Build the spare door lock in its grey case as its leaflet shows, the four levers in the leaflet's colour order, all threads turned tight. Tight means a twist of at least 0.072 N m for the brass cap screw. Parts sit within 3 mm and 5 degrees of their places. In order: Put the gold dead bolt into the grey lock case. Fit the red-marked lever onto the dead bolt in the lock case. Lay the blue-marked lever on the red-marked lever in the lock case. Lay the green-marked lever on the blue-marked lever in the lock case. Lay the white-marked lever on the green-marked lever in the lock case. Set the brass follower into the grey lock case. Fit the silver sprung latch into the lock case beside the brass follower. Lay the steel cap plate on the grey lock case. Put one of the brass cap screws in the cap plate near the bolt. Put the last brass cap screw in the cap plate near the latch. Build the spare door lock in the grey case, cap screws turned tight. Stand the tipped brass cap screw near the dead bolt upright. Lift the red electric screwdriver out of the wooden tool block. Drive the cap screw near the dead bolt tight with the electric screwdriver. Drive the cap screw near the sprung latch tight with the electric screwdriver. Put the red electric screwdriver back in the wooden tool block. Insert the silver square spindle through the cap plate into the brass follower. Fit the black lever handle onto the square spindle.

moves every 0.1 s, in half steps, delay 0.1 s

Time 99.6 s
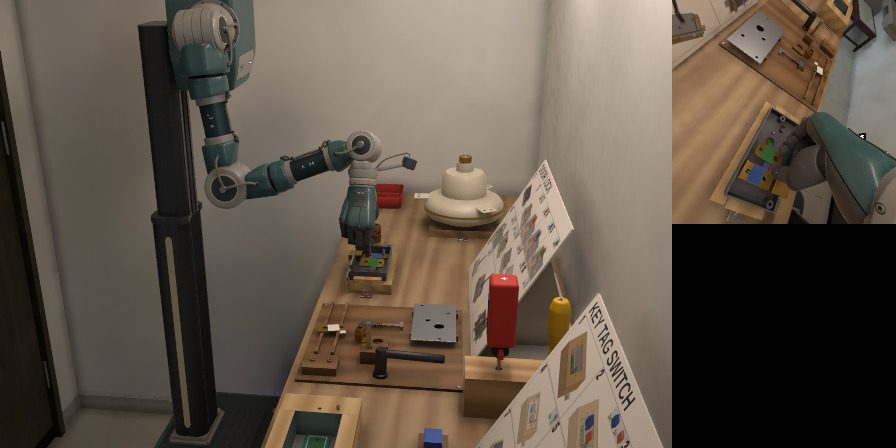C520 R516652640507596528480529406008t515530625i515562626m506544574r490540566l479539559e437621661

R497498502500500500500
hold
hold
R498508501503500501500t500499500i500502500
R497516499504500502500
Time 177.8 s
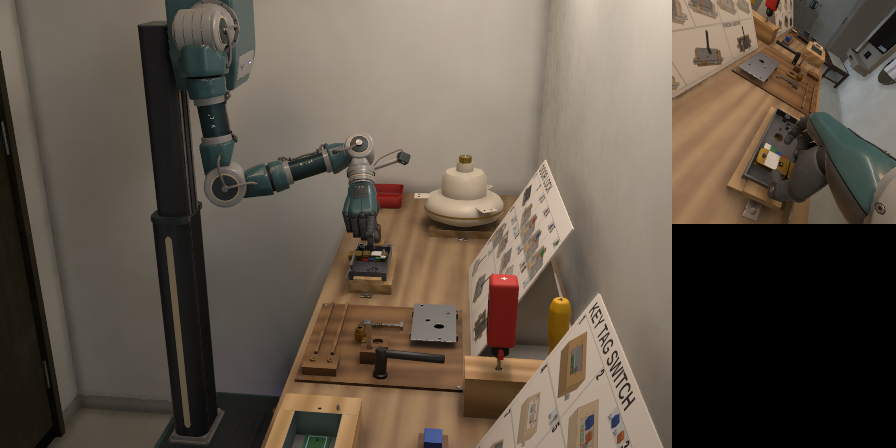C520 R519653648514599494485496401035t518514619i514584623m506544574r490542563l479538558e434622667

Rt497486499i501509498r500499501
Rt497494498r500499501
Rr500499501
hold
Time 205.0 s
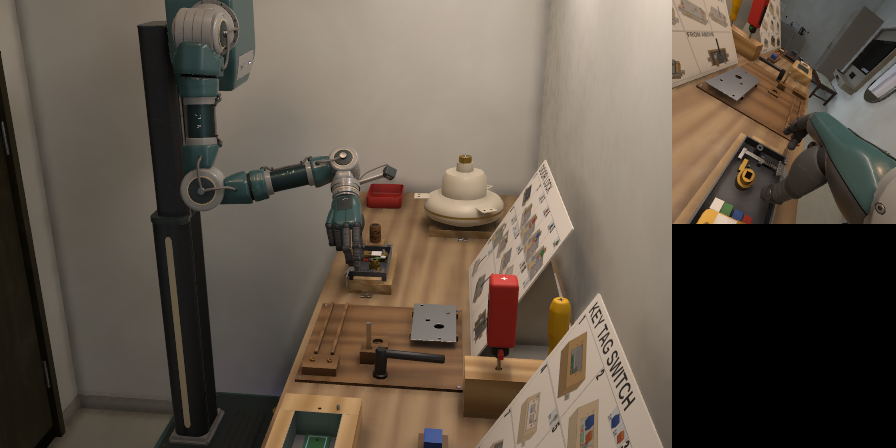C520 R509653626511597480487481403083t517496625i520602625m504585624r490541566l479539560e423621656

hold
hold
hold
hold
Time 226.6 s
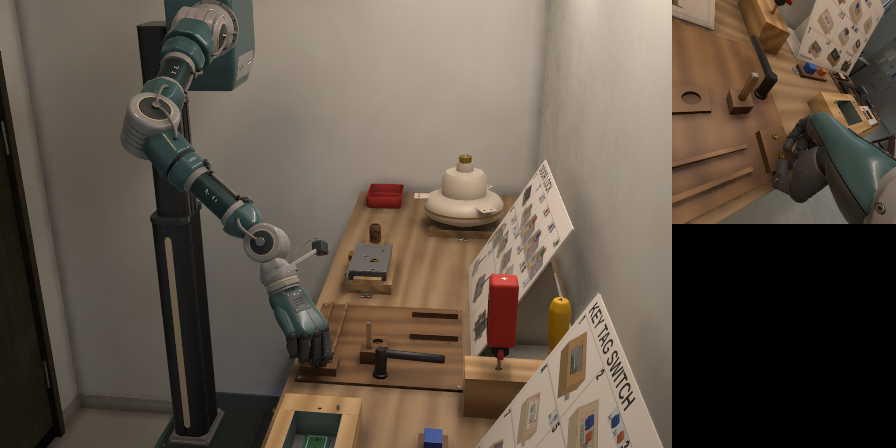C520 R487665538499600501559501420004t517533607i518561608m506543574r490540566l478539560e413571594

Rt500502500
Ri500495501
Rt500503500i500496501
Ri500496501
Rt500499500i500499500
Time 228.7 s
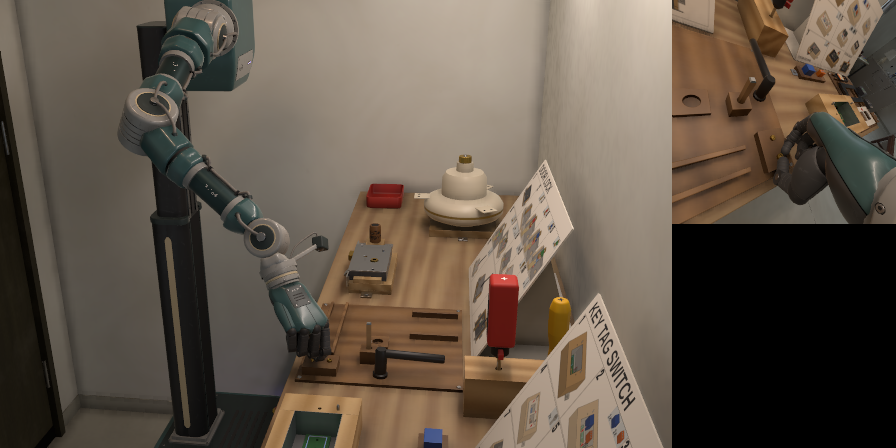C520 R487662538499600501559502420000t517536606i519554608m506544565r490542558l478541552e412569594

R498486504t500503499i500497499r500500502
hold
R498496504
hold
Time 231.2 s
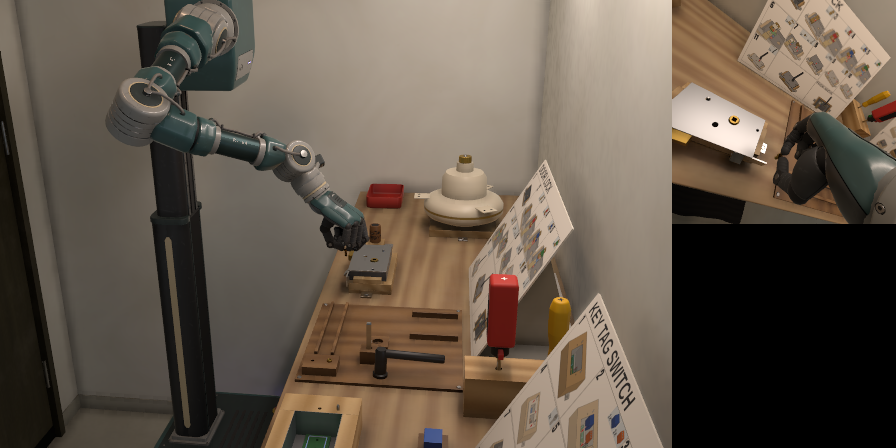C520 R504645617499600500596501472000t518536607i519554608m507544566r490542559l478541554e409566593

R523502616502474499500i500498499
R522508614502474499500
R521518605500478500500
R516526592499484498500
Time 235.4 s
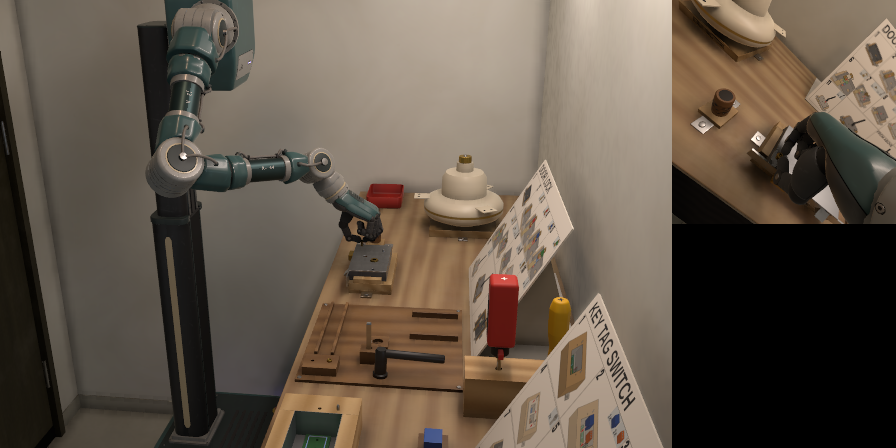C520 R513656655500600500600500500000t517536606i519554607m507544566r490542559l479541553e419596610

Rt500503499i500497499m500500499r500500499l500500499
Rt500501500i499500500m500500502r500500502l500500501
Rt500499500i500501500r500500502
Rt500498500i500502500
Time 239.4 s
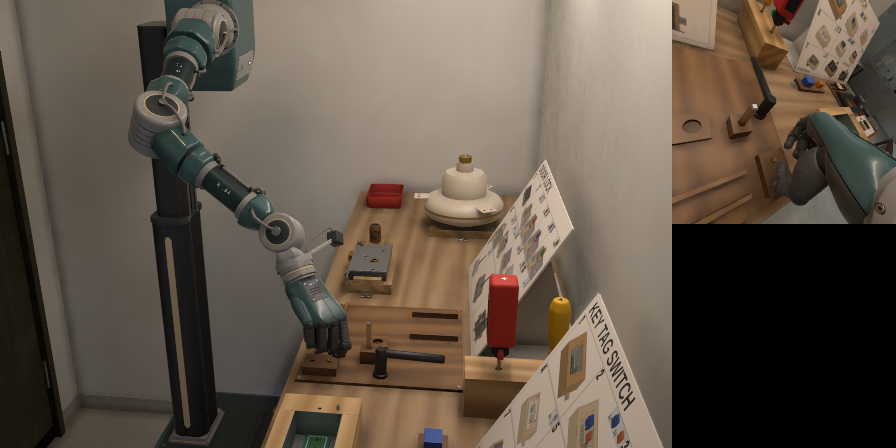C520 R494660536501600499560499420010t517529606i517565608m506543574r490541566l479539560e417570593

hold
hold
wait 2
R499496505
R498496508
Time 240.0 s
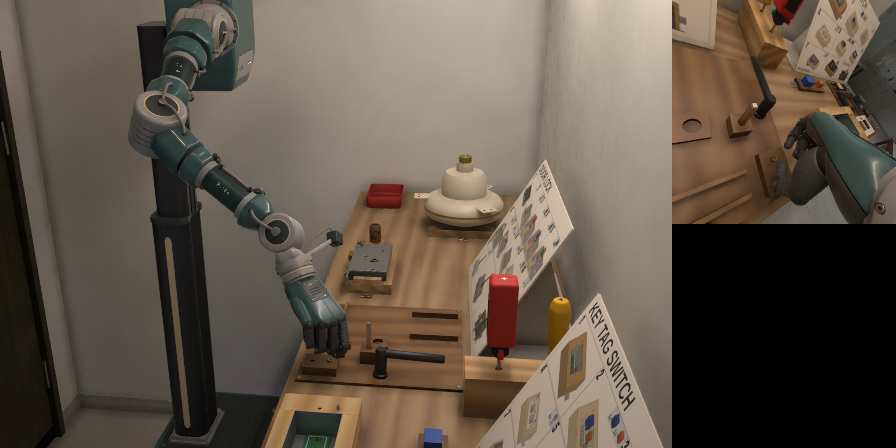C520 R494660536501600499560499420010t517529606i517565608m506543574r490541566l479539560e417570593

hold
hold
hold
R498508504
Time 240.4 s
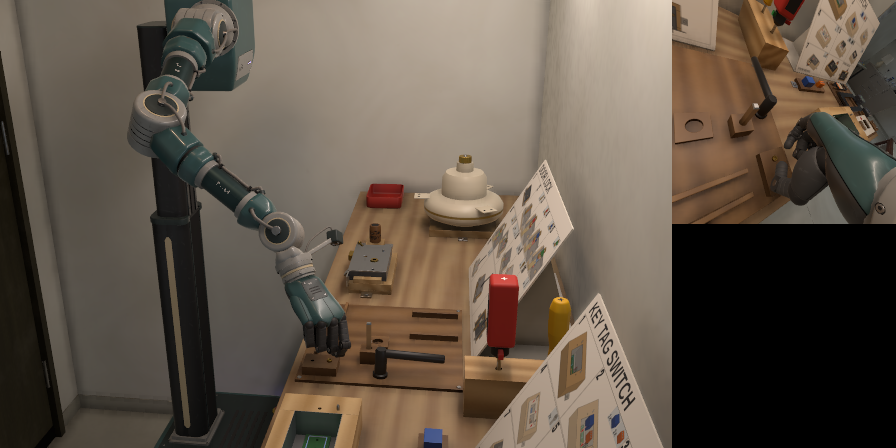C520 R494659537501600500560499420010t517529606i517565608m506543574r490541566l479539560e416569593

R497518506
R497522506
R498516504
R498508504
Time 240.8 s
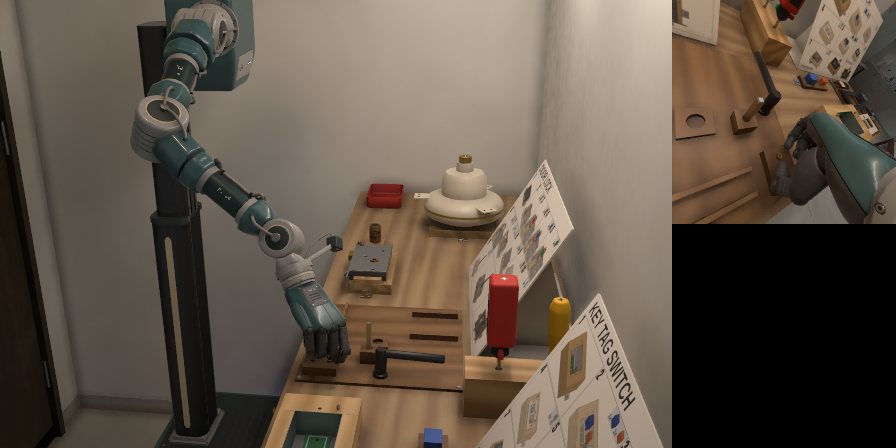C520 R494663537501600500560499420010t517529606i517565608m506543574r490541566l479539560e417572594

hold
hold
R498498504
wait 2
R499500503
R498502504
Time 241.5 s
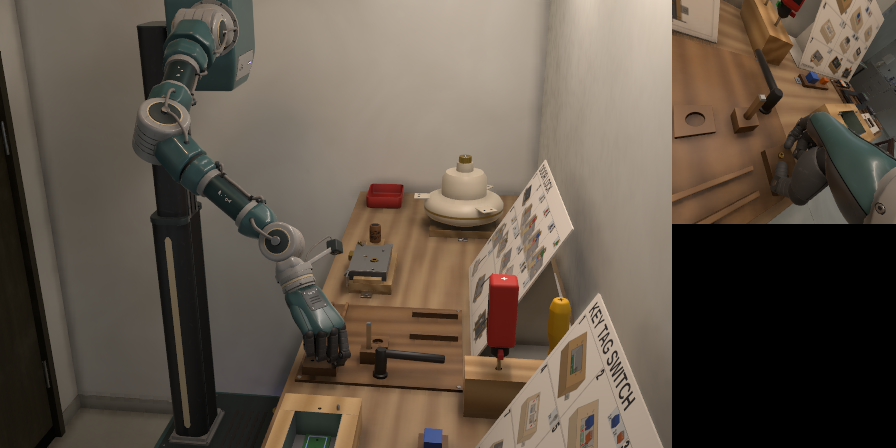C520 R494664537501600500560499420010t517529606i517565608m506543574r490541566l479539560e418573595

R498504504
R498502504497500499500
hold
R498500504
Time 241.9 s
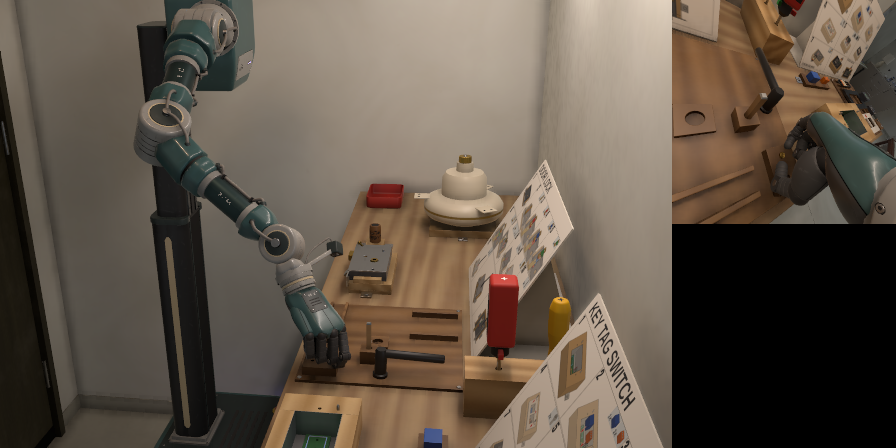C520 R494665537501600499560499420010t517529606i518565608m506543574r490541566l479539560e418574595

hold
hold
Rt500505500i500495500
hold
hold
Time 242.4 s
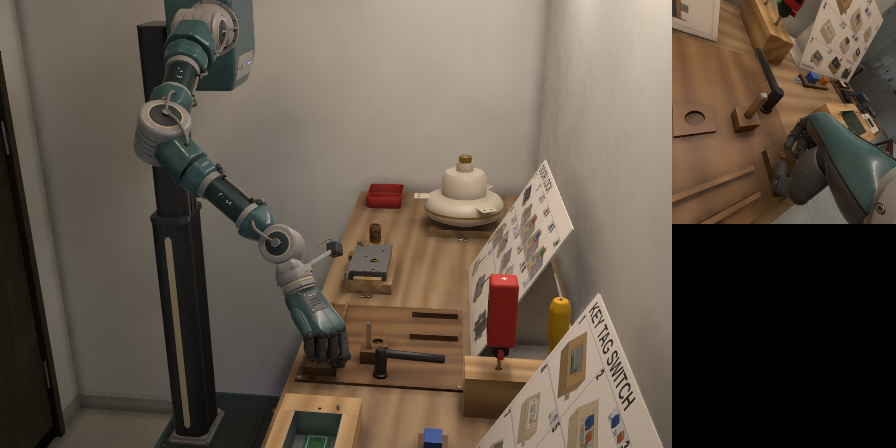C520 R494665537501600499560498420007t517531606i518563608m506543574r490541566l479539560e418574595

Ri500495500
hold
Rt500501500i500496500
Rt500502500i500500501
Rt500503500i500501500
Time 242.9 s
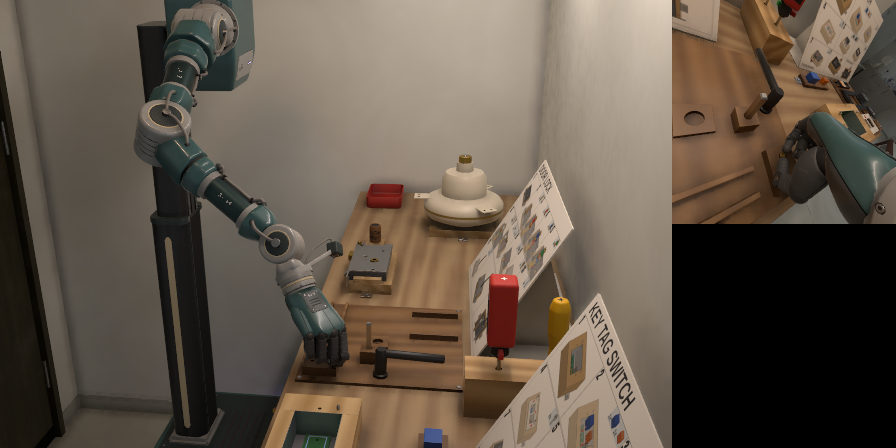C520 R494665537501600499560498420000t517535606i518558608m506543574r490541566l479539560e418574595

Rt500503500
Rt500503500
Rt500503500
hold
Rt500499500i500499500
Rt501501499i501497499m500500498r500500499l500500499
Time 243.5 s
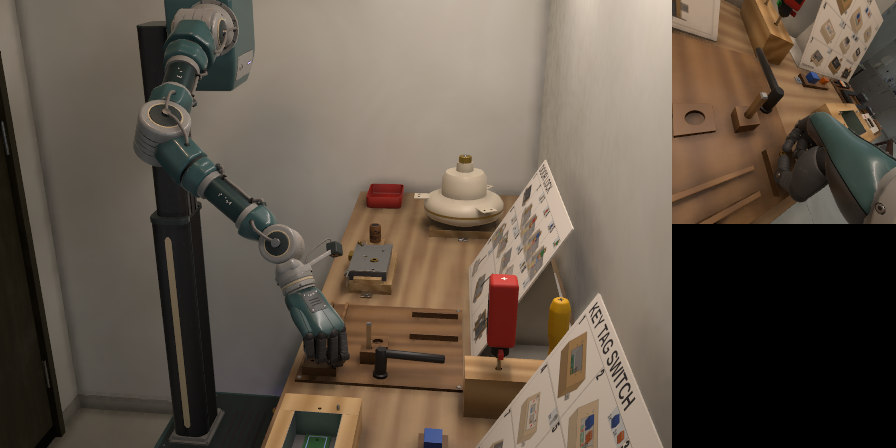C520 R494665537501600499560498420000t517539606i518559607m506543574r490541566l479539560e418574595

Rt501501498i501496498m500500497r500500497l500500497
Rt501503499m500500497
Ri500497499m500500497r500500497
Rt500503499m500500497r500500497l501501498
Rm500500497l501501498
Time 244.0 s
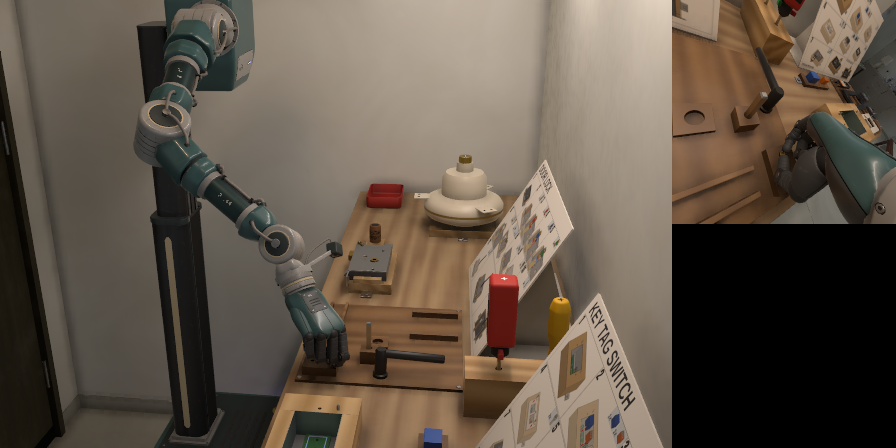C520 R494665537501600499560498420000t518538606i519558607m506543571r490541563l478539557e418574596

Rm500500497r500501498l501501498
R498496504r500501498l500500498
R498494504
R498490504
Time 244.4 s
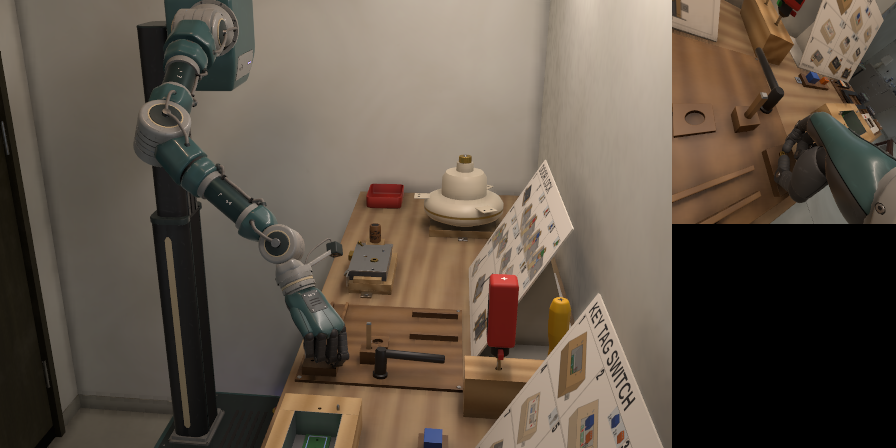C520 R494665537501600499560498420000t517539606i519558607m506543567r490541560l479540555e418574595

R498486504t501503498m500501499
R498482504t501504498i501496499m500501498r500501499l500501499
R498482504t501505498m500501497r500501498l500501498
R498482504i501496498
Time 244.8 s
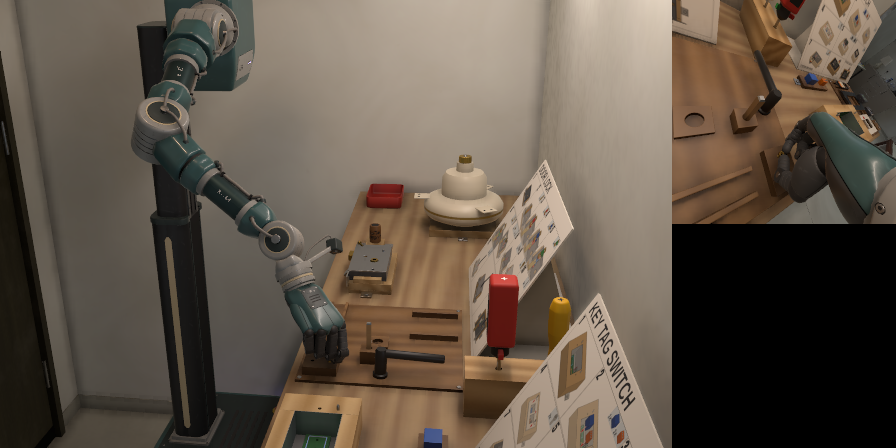C520 R494663537501600498560498420000t518539606i519557607m506544566r490542559l478540554e417573595

R499484505i500495498m500500498r500501498l500501498
R498488504
R498494504
hold
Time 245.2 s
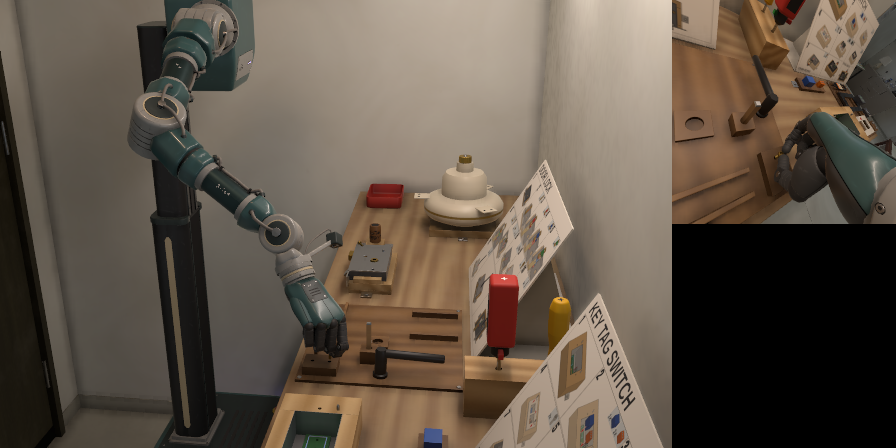C520 R494660537501600498560498420000t518539606i518557608m506545564r490543556l478542551e416570594

hold
R498492504
R499486505500498500500
R501474518500494500500
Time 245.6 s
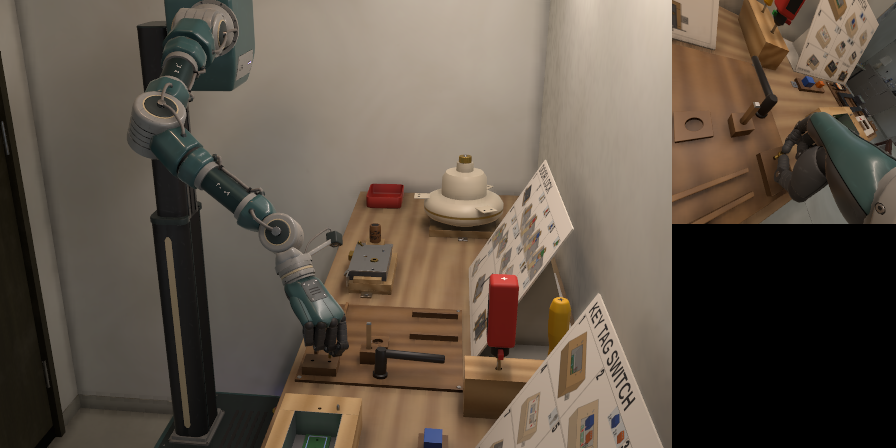C520 R494660537501600499560498420000t518539606i518557608m506544563r490543556l478542551e416570594

R506468534500490500500
R513464562500480500500i501495497m500501499
R519466586501472502500
R524470606503466501500
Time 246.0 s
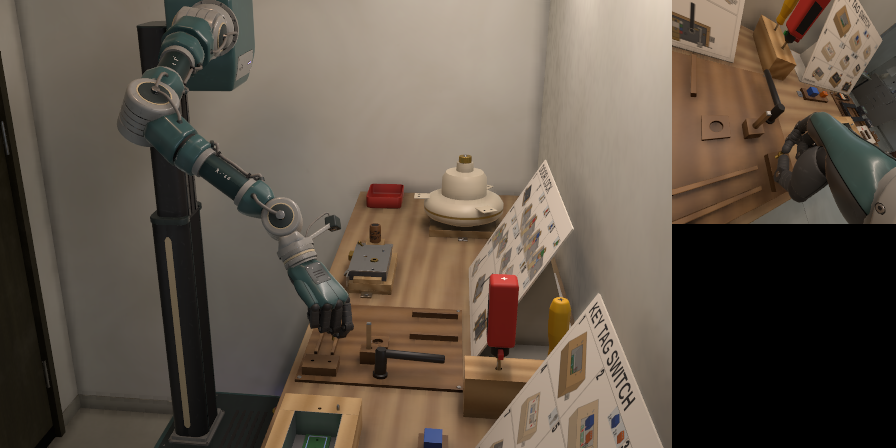C520 R496654545501600498568498427000t518539606i518557608m506545563r490543556l478542551e414564592

R526478614503464501500
R528482620502464499500
R528484620500464500500
R527484618500464500500
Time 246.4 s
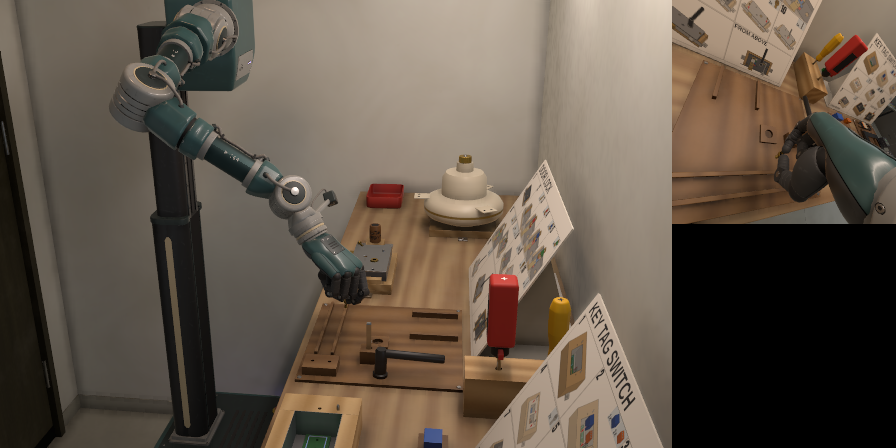C520 R503650568501600499584499445000t518539606i518557608m506545562r490543556l478542551e412556590

R527486618503462501500
R527490618503462501500
R528492617502462499500
R528494617500462500500
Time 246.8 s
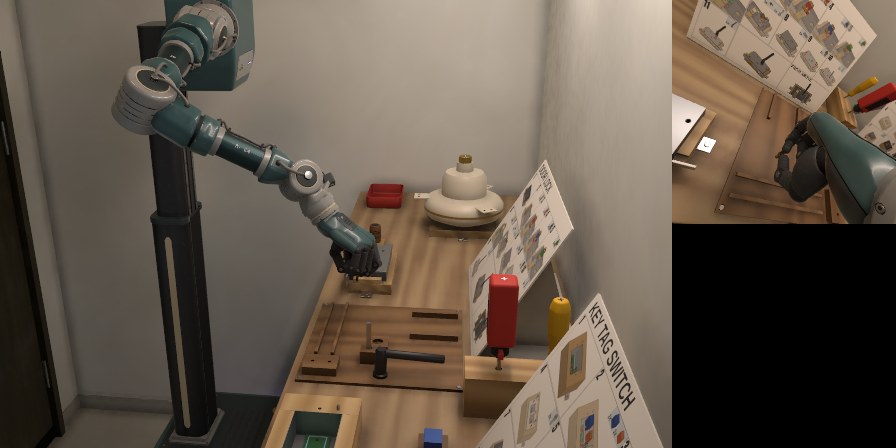C520 R509647591500600500595500469000t518539606i518557608m506545562r490543556l478542551e413558590

R527498616500462500500
R526508610502468499500
R522520598502474499500
R516526572500484500500
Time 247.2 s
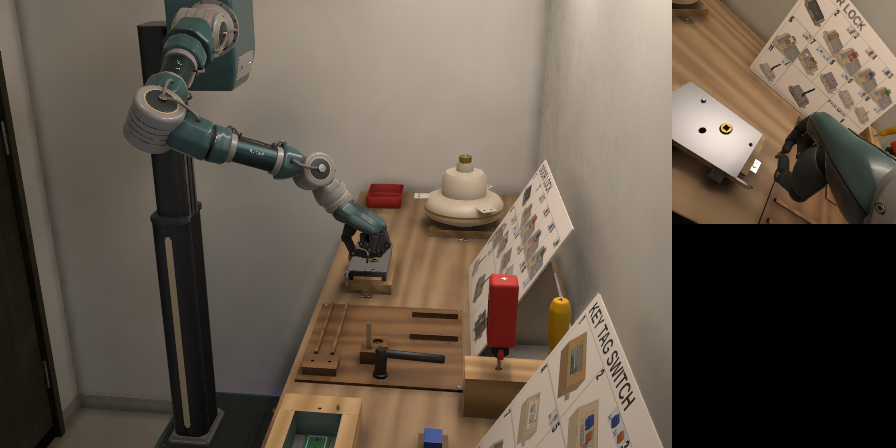C520 R515648613500600500600500493000t518539606i518557608m506545562r490543556l478542551e416567593

R510528545500490500500
R503518521t500505498i501494497
hold
R498500504
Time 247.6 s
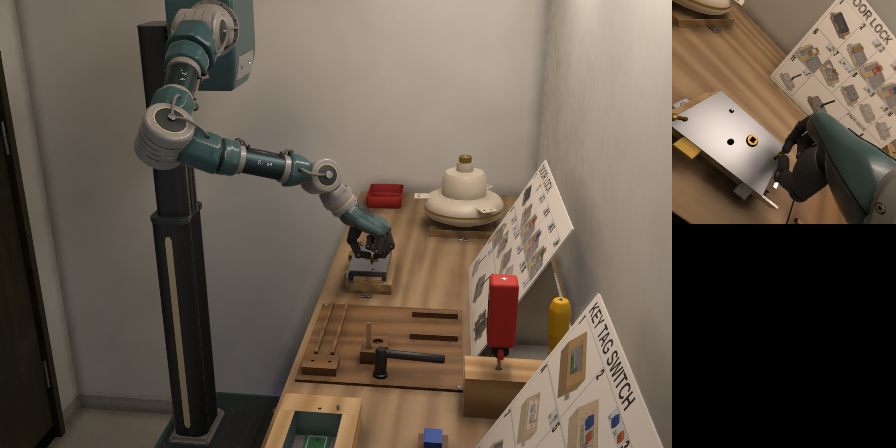C520 R517653621500600500600500500000t518539606i518557608m506545562r490543556l478542551e418576596

hold
hold
hold
R498498501
R499498498
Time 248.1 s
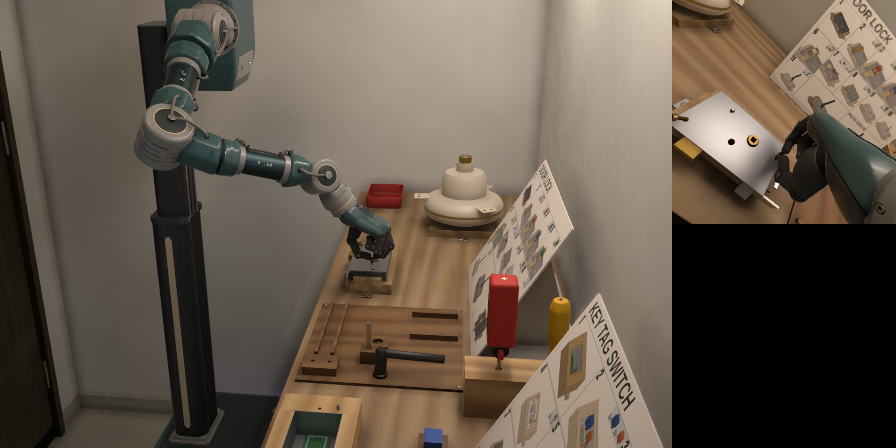C520 R517653622500600500600500499000t517538607i519556608m506545562r490543556l478542551e418577597

hold
hold
hold
R497504502
R497508502
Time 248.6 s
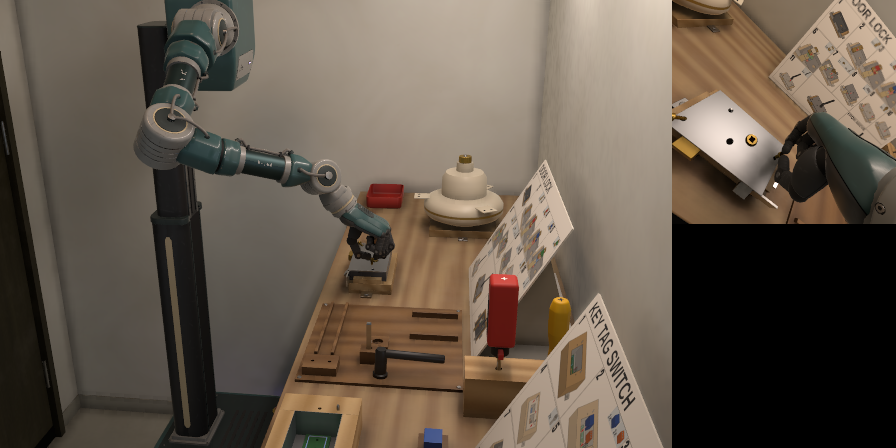C520 R517653621500600500600500499000t517538607i519556608m506545562r490543556l478542551e418576596

R497508502
R500504500
R500504500
R500504500
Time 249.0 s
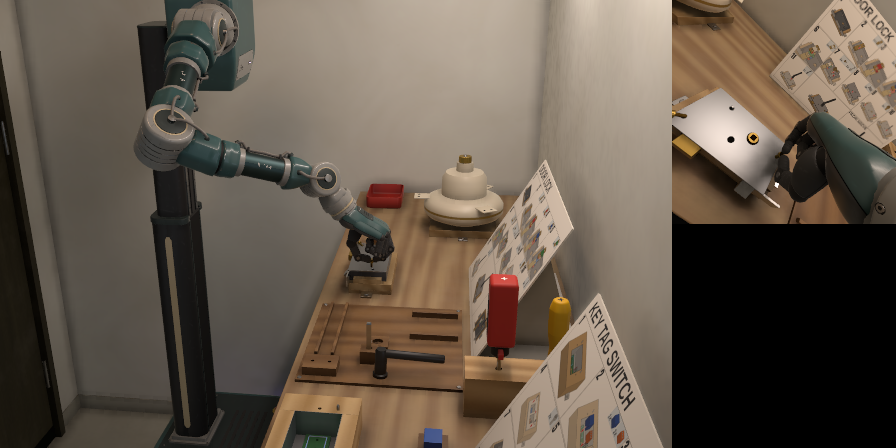C520 R517654621500600500600500499000t517538607i519556608m506545562r490543556l478542551e418577597

R500504500
R501504502
hold
hold
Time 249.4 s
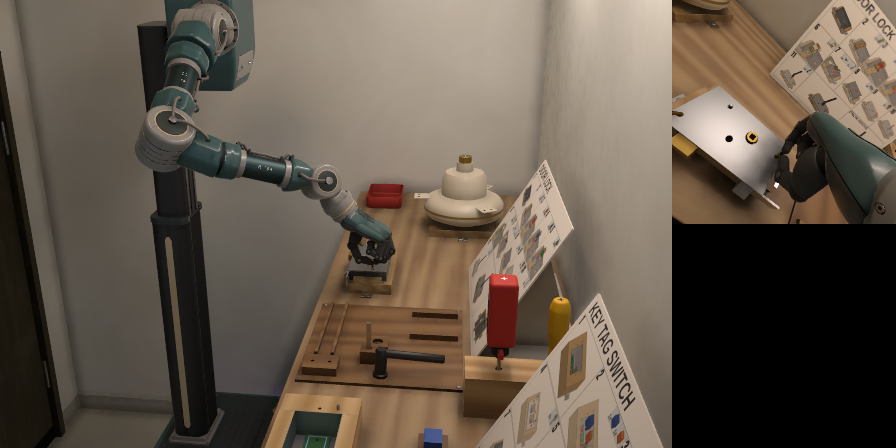C520 R517655620500600500600500499000t517538607i519556608m506545562r490543556l478542551e419578597

hold
R497500502
R497502502
R497504502
R497506502
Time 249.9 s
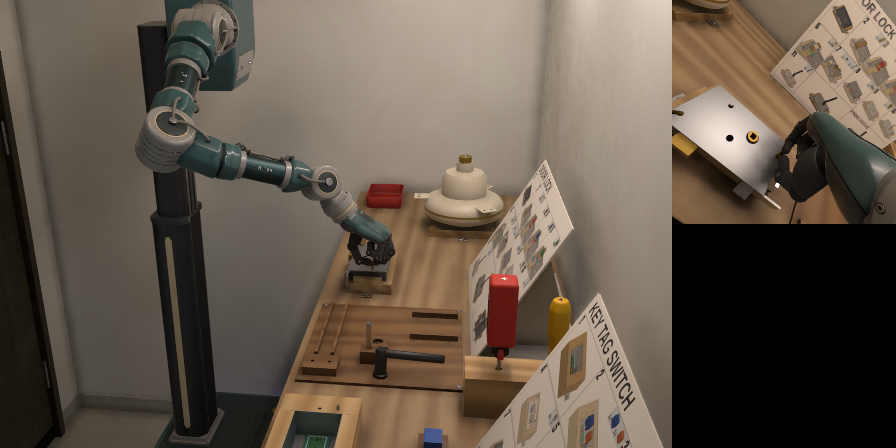C520 R517656620500600500600500499000t517538607i519556608m506545562r490543556l478542551e419578597

R498506504
R498504504
R498502504
hold
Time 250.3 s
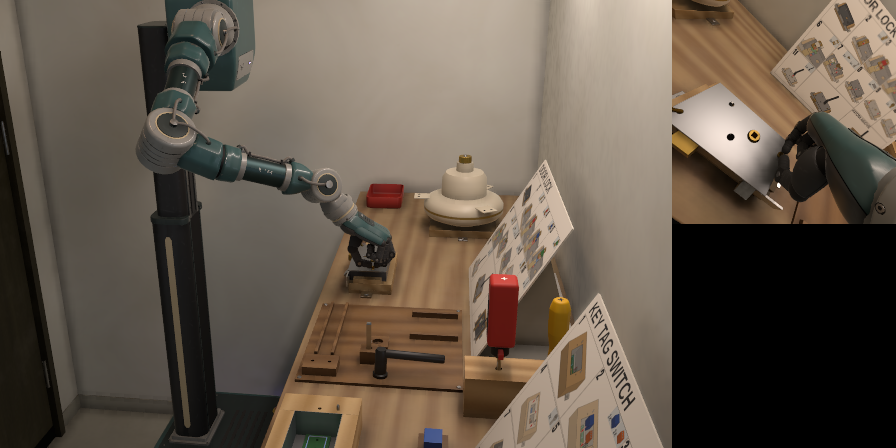C520 R517657620500600500600500499000t517539607i518557608m506545562r490543556l478542551e419579598

hold
Rt501503499i501497498
Rt501500500i500499500
Rt500499500i500501500
Rt500498500i500502500
Rt500497500i500503500
R498500501t500496500i500503500
Rt500493500i499506500m500499504r500499502l501498502
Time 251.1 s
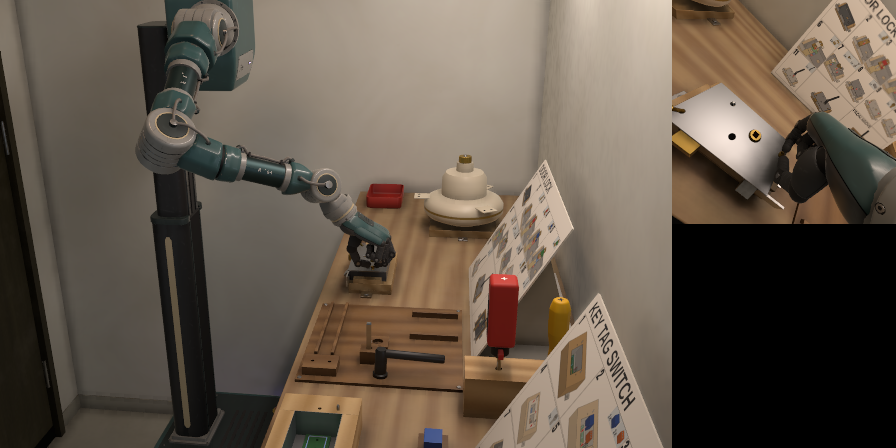C520 R517657621500600500600500499000t517537607i518559608m506545562r490543556l478542551e419579598

Ri499504500m500498507r500497504l500499503
Rm500499508r500498506l501498506
Rm500499507r500499504l500499504
Rm500500505r500500502
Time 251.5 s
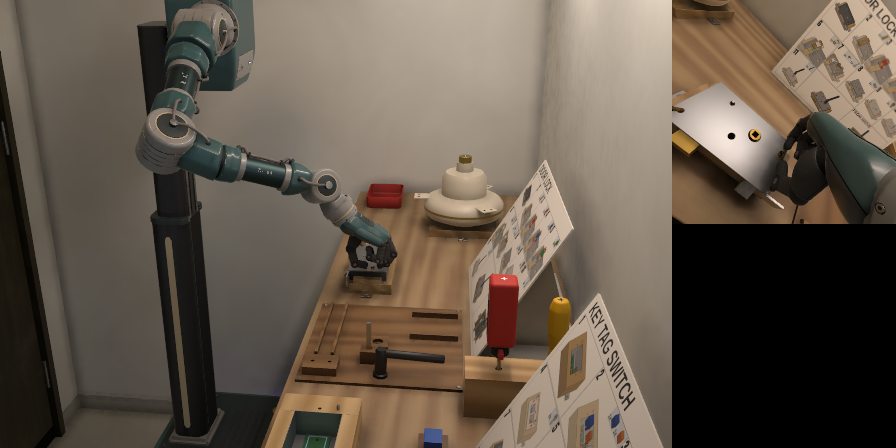C520 R517658620500600500600500499008t517531607i518564608m506544570r490540561l478540555e419579598

Rm500500502r500500502l500500502
R499482503i500500499m500500502
R499454503r500500502
R498448501r500500502l501500501
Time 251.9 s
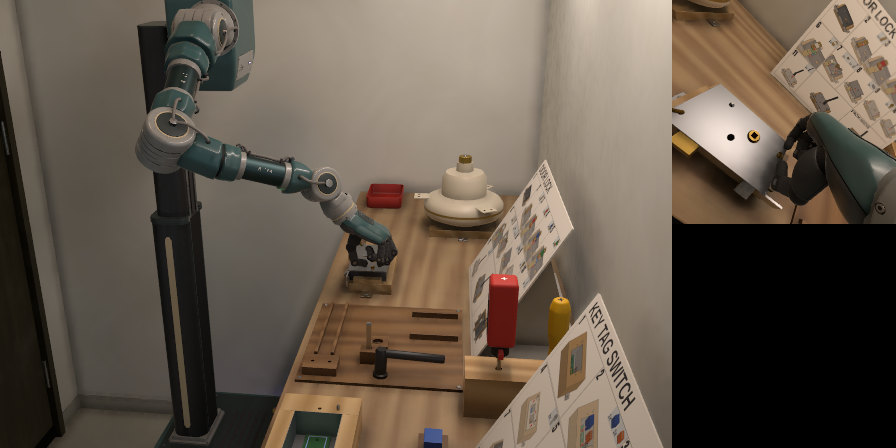C520 R517655620500600500600500499008t517530607i518564608m506543573r490540564l478540558e418578598

R497468502r500500502
Rl501500501
Rr500500501
hold
Ri500500501
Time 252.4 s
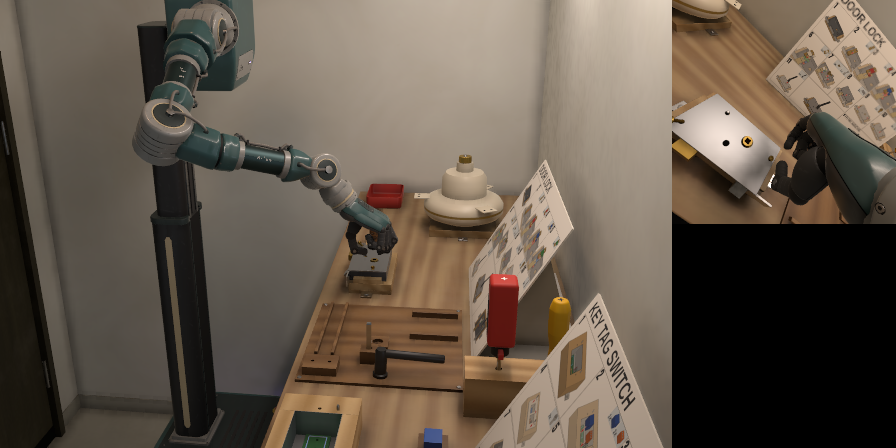C520 R517650620500600500600500499008t517530607i518564608m506543574r490540566l479540559e418574595

Rt501497504i500502505m500500504
Rt501486513i499516515m499505522
Rt500471517i500530516m498527543
Rt499464512i506537510m499552545
Rt500472505i505523503m500553529
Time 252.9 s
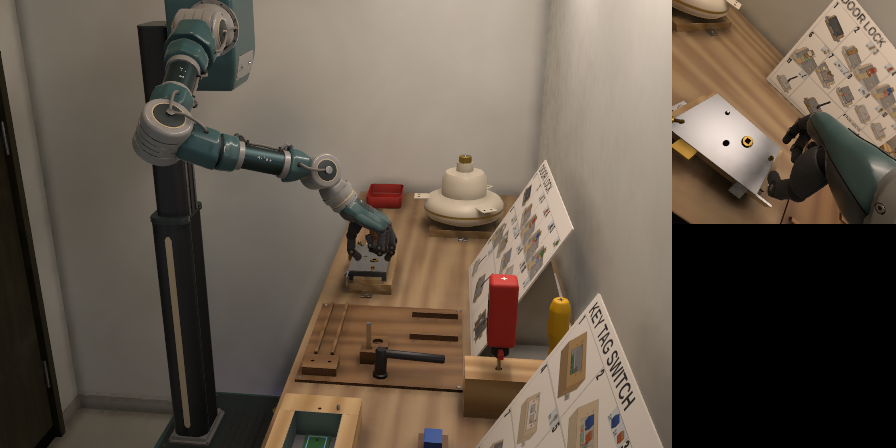C520 R517650620500600500600500499045t518511622i517587624m504555607r490540566l479540559e418574595

Rt498485500i506509500m502535510
Rt498494498i503503499m502519500
Rt498497499
hold
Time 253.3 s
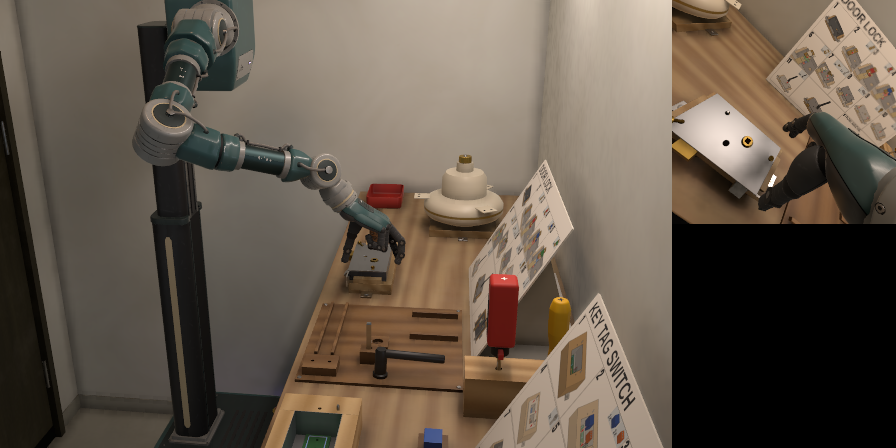C520 R517650620500600500600500499096t516489623i524603625m506603626r490540566l479540559e418574595

Ri500503499m500502500
hold
R499498505
R497496523500504500500
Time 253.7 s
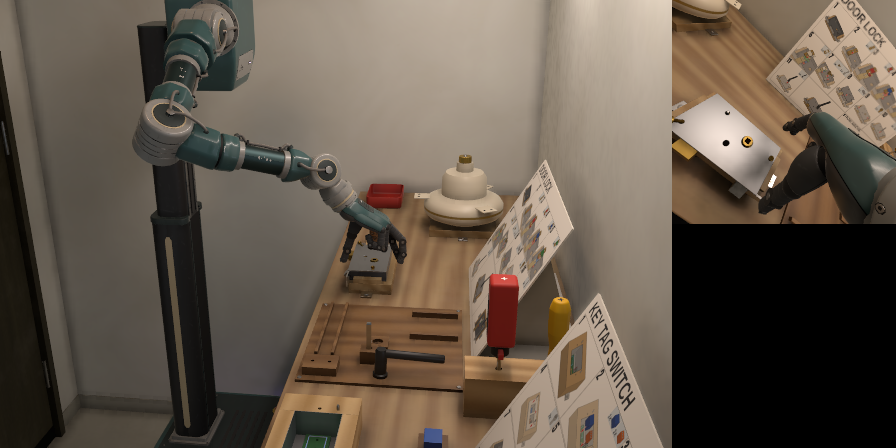C520 R517650620500600500600500499096t515487623i524605625m506606625r490540566l479540559e418574595

R495494544500510500500e500522512
R494498566500514500500
R496504574500516500500
R495508567500514500500
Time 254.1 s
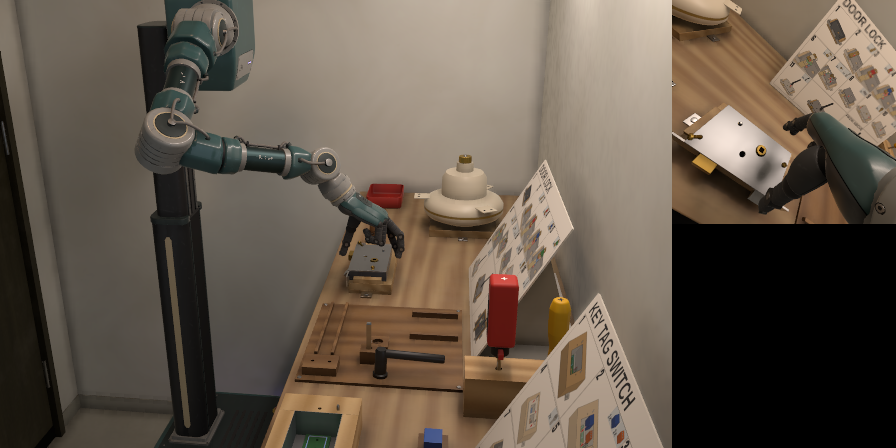C520 R516650630500600500600500492096t515487623i524605625m506606625r490540566l479540559e418579598

R495510556500512500500
R497506534
hold
hold
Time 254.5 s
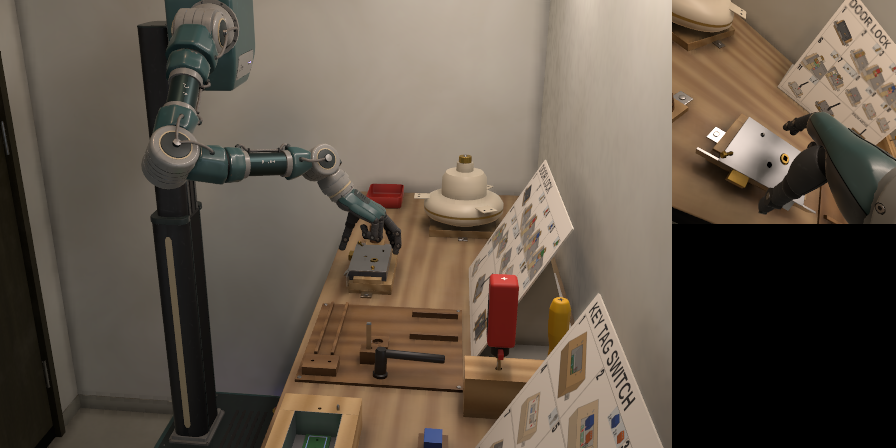C520 R516651639500600500599500486096t515487623i524605625m506606625r490540566l479540559e418589604

hold
R494510501
R493522500497500499500
R494526501
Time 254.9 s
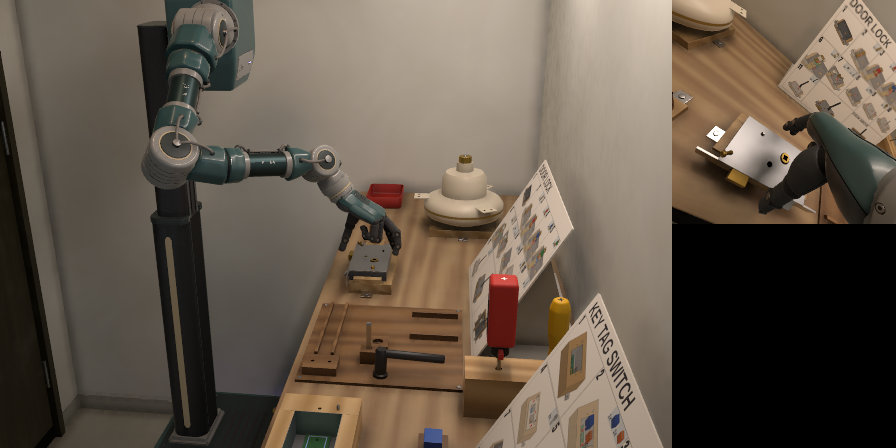C520 R515653639500600500599500486096t515487623i524605625m506606625r490540566l479540559e418589604

R497518502
R495510503
R492504502
R492500502
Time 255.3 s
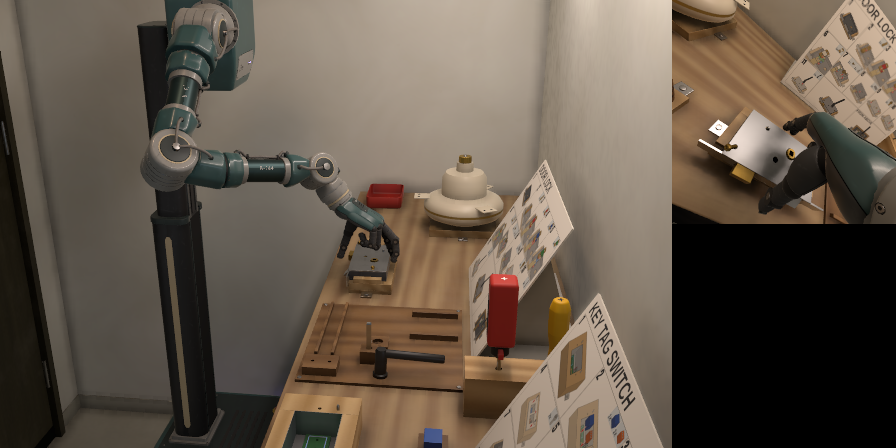C520 R515656639500600499599500486096t515487623i524605625m506606625r490540566l479540559e417591606

R492498502
hold
hold
R501496502
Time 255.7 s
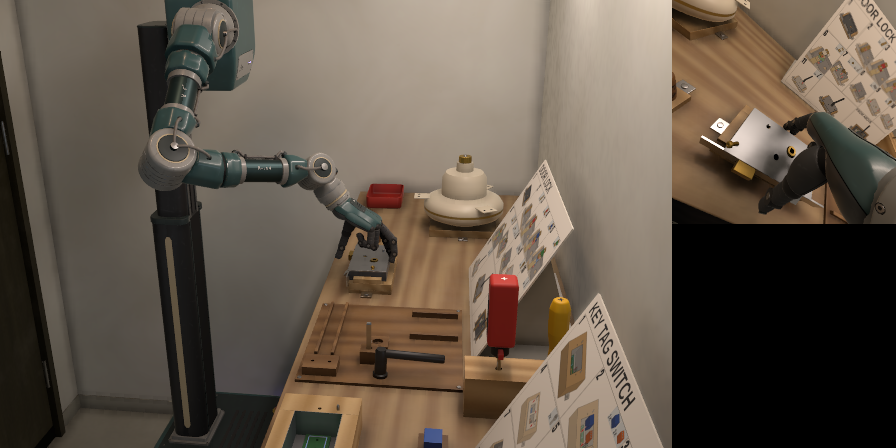C520 R514656639500600499599500486096t515487623i524606624m506607625r490540566l479540559e416590606

R504494502
R505480501
R504470502
R503474501
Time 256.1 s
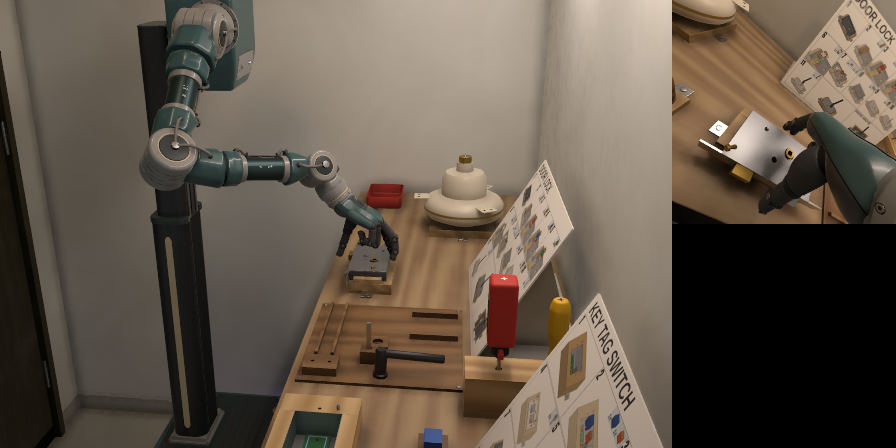C520 R515654638500600499599500486096t515487623i524605624m506606625r490540566l479540559e417590605

hold
hold
hold
R499472503
R499442503
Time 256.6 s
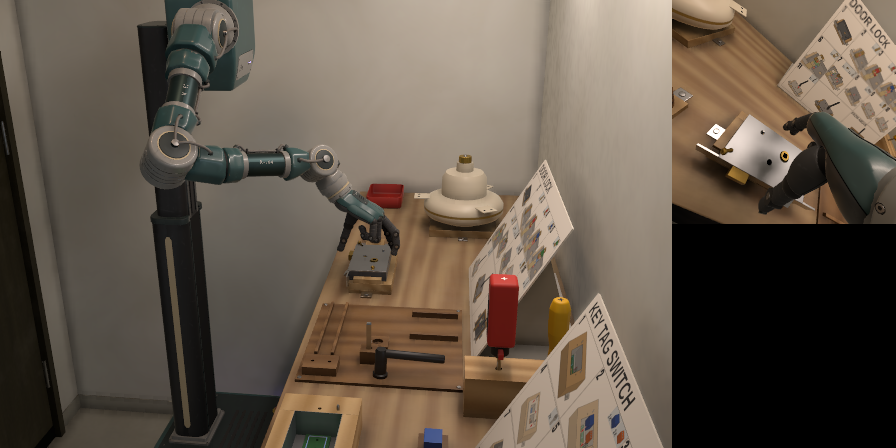C520 R515652638500600499599500486096t515487623i524605624m506606625r490540566l479540559e417589604

R498426501
R497432502
R499456503e507472480
hold
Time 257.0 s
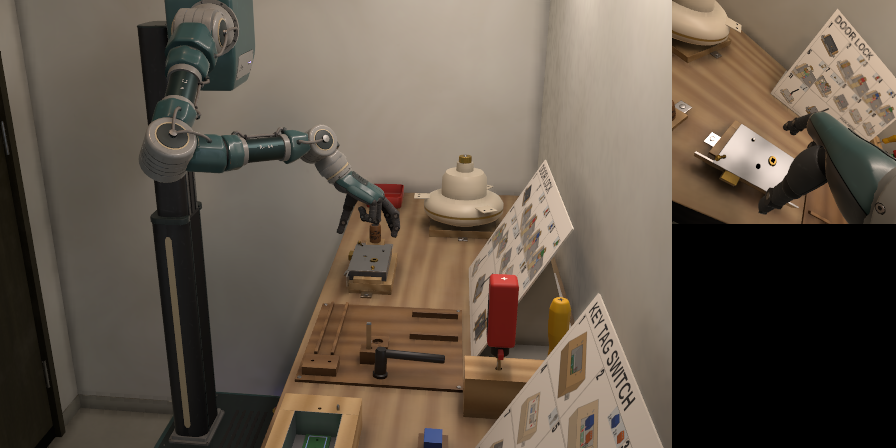C520 R515640638500600499599500486096t515487623i524605624m506606625r490540566l479540559e418584601

R499498503
hold
hold
B500498500
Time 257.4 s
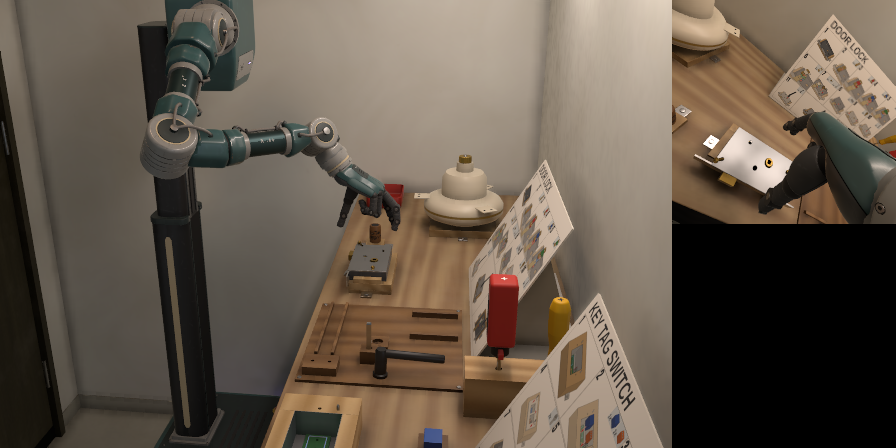C520 R515637638500600499599500486096t515487623i524605624m506606625r490540566l479540559e419582599

B501493500
B502485500
B503477500
B503470500
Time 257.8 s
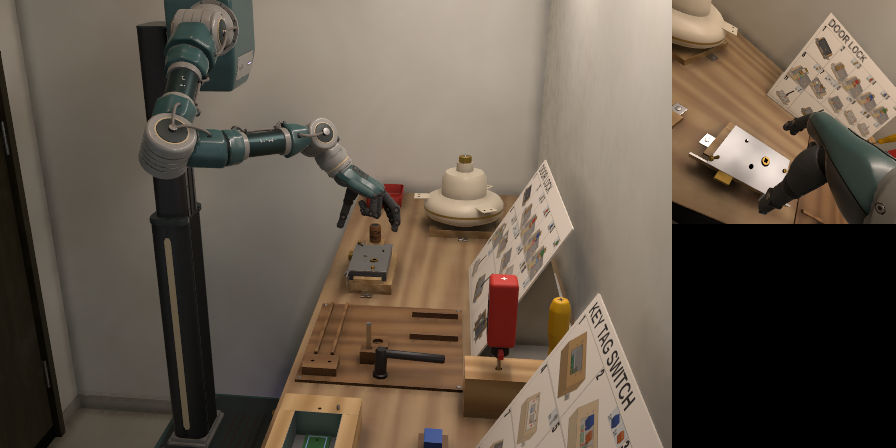C520 R515637635500600499599500486096t515487623i524605624m506606625r490540566l479540559e419582597

B504463500
B505458500
B506454500
B506452501
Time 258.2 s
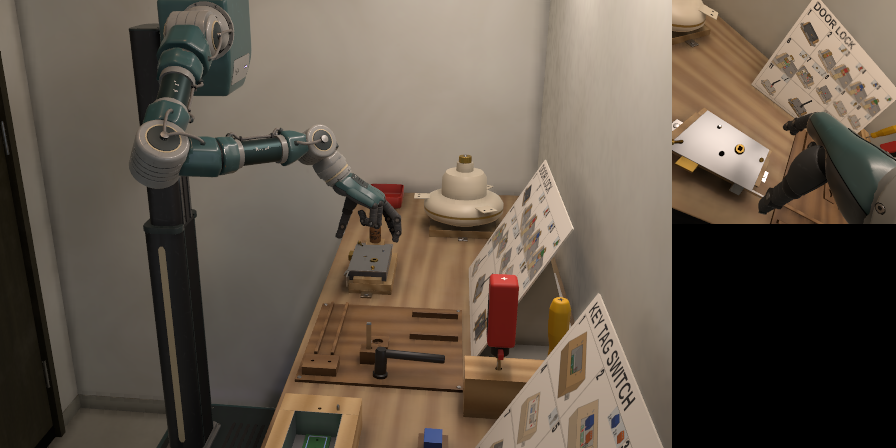C520 R514637619500600499599500486096t515487623i524605624m506606625r490540566l479540559e419582583

B506450501
B506450501
B506451500
B506454500
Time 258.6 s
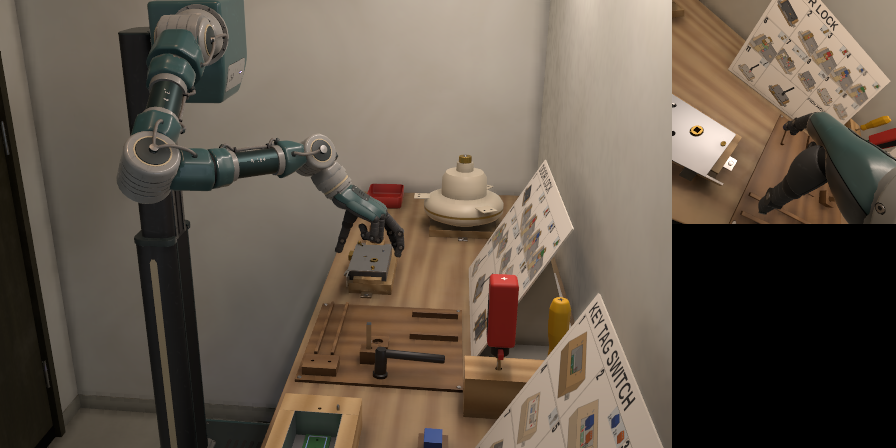C520 R514637599500600499599500486096t515487623i524605624m506606625r490540566l479540559e418582563

B505458500
B504463500
R499498505500500500500 B503469500
B503476500
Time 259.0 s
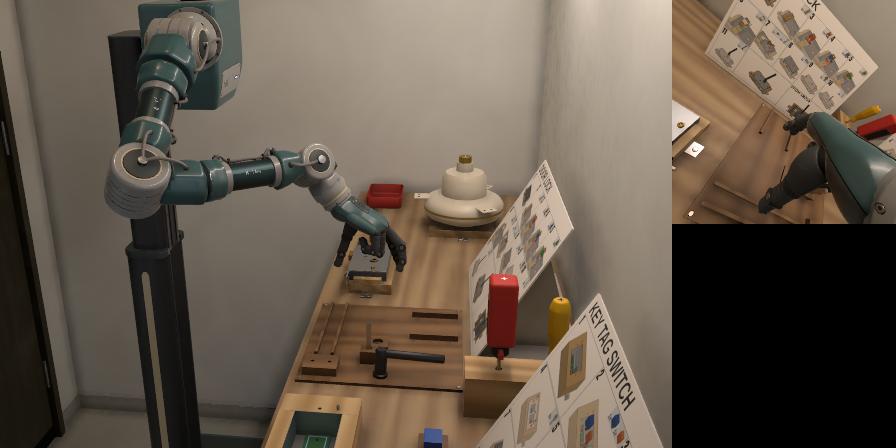C520 R514637582500600499599500486096t515487623i524605624m506606625r490540566l479540559e418582545

B502484500
B501492500
hold
hold
